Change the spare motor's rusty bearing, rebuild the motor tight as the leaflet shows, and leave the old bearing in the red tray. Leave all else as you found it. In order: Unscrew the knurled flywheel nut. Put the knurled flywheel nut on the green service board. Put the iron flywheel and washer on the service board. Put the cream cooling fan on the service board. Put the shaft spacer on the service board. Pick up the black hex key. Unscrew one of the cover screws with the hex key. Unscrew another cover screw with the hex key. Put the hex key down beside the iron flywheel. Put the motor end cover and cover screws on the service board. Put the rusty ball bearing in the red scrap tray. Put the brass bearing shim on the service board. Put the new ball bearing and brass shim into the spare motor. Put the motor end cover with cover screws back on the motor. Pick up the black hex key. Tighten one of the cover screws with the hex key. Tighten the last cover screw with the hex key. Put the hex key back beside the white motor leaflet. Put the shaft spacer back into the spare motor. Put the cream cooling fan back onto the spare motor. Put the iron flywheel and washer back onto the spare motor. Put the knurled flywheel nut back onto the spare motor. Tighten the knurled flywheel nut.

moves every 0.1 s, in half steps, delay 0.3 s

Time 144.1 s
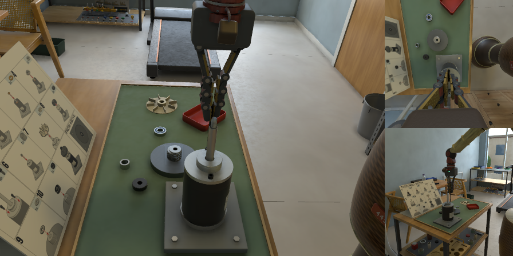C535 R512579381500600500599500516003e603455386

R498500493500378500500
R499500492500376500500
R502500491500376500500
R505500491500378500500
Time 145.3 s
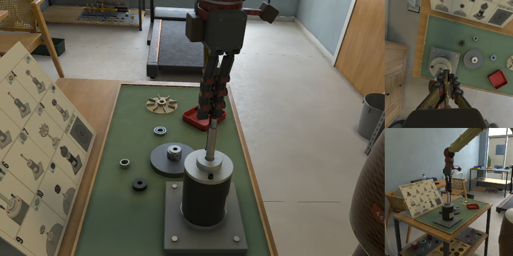C535 R511578378499600500479500598004e603455385

R508496506499620502500
R508498506500622500500
R509498505500622500500
R510498503500622500500
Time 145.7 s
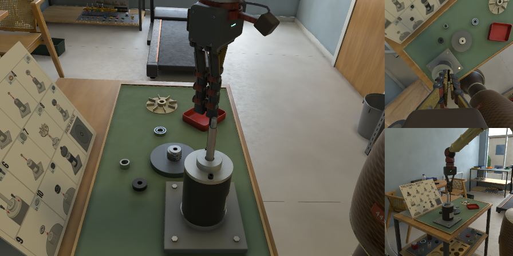C535 R511577380500600500563500578003e603455386

R512496502499622502500
R510496500499622502500
R510496498500622500500
R509496495500622500500
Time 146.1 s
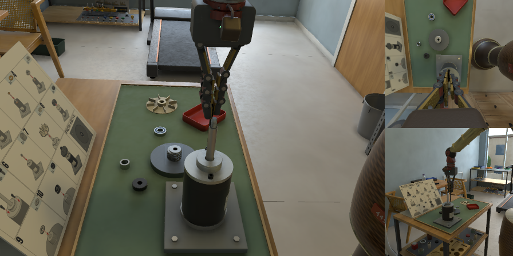C535 R513578380500600500600500499003e604455386

R507498495500610500500
R504504498500554500500
R504510501500498500500
R502506501500482500500
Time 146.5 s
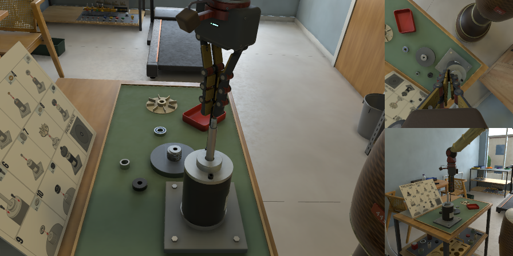C535 R514577380500600500570500428003e605454386

R502500501
hold
hold
R500500503499450502500
